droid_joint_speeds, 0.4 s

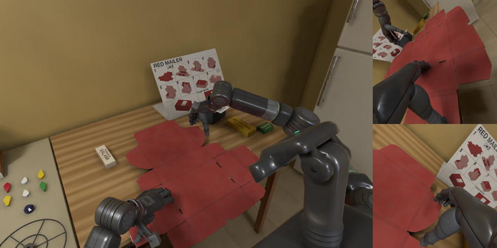R joints 114 29 -76 79 68 -84 47, 673 -126 932, -2 2 -100, 100 4 -2, 88, tips 15 -9 124, 21 94 125, 4 94 125, -12 94 121, -27 95 107. L joints 62 64 -28 128 92 -74 -17, 442 198 843, 17 -5 -98, -36 93 -11, 96, tips 19 36 107, 21 -122 114, 4 -123 115, -13 -123 111, -28 -118 91. Torso joints 120. Base. Camera 31 328 1496, 70 -43 -57, -53 -85 -2

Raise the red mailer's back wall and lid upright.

[0.10, -0.63, -0.13, -1.30, 0.06, -0.04, -0.23, 0.20, 0.000, 0.008, 0.000, 0.000, 0.000, 0.000, 0.000, -0.003, 0.000, 0.000, 0.000, 0.000, 0.000, -0.006, 0.004, -0.05, 0.01, 0.00, 0.00, -0.03, 0.04, -0.02, 0.00, -0.003, -0.043, 0.027, 0.000, 0.028, 0.010, -0.001, 0.018, 0.002, 0.000, 0.000, 0.000, 0.000, 0.000, 0.000, -0.005, 0.000, 0.000, 0.000]
